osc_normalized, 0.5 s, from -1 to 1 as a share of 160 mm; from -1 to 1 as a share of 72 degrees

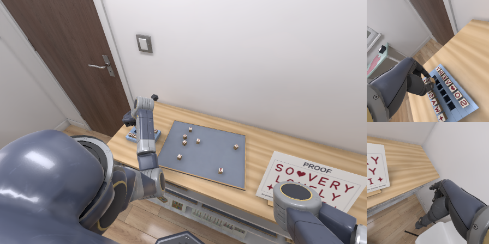R 334 -444 257, 0 0 -100, 68 -73 0, 72, tips 15 -12 123, 15 106 124, 6 44 75, -10 40 66, -22 39 60. L 424 542 88, 0 -1 -100, 4 -100 1, 4, tips 15 -32 124, 16 -59 126, 7 -44 65, -10 -42 57, -22 -41 52. Base. Head 32 47. Camera 101 43 701, 58 36 -73, 53 -85 0

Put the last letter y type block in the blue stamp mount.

[0.000, 0.000, 0.000, 0.000, 0.000, 0.000, -0.49, 0.000, 0.000, 0.000, 0.000, 0.000, 0.000, 0.000, 0.000, 0.000, 0.000, 0.000, 0.000, 0.000, 0.000, 0.000, -0.025, 0.130, -0.056, 0.000, -0.004, 0.097, 1.00, 0.000, 0.000, 0.000, 0.000, 0.000, 0.000, 0.000, 0.000, 0.000, 0.000, 0.000, 0.000, 0.000, 0.000, 0.000, 0.000, 0.000, 0.000, 0.000, 0.000]
